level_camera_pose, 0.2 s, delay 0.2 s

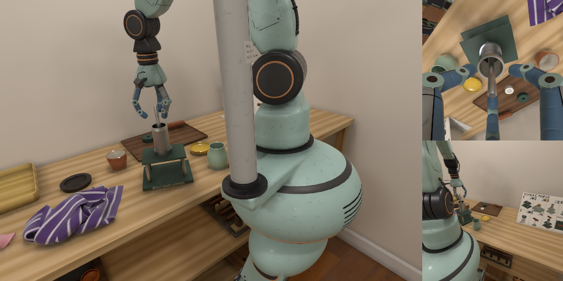R -193 253 749, -3 100 3, -80 -4 60, 54, tips 0 -36 147, 30 17 147, -30 18 147. Base. Camera 1300, -3 44 90, 100 7 0
R452563437497600503420496560054t500500500i500500500m500500500 B500500500

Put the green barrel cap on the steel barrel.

R446562451497600502410496543083t500486500i513507500m487507500
